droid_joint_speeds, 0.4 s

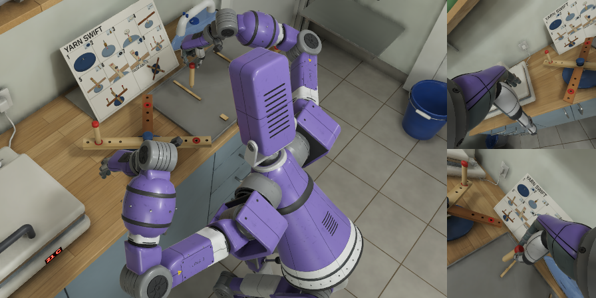R joints 147 68 -88 107 90 -78 27, 526 -270 225, -1 0 -100, 97 24 -1, 8, tips 15 29 125, 15 61 126, 7 44 63, -10 42 56. L joints 153 71 -61 120 100 -111 50, 375 279 336, 0 0 -100, -100 0 0, 96, tips 15 12 123, 21 -106 124, 4 -106 125, -13 -107 122. Torso joints 338. Base. Camera -130 843 1465, 25 -55 -80, -86 -50 8

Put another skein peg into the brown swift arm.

[-0.02, -0.69, -0.03, -0.37, -0.12, 0.03, 0.33, 1.00, 0.000, 0.000, 0.000, 0.000, 0.000, 0.000, 0.000, 0.000, 0.000, 0.000, 0.000, 0.000, 0.00, 0.00, 0.00, 0.00, 0.00, 0.00, 0.00, 0.00, 0.000, 0.000, 0.000, 0.000, 0.000, 0.000, 0.000, 0.000, 0.000, 0.000, 0.000, 0.000, 0.001, 0.000, 0.000, 0.000]
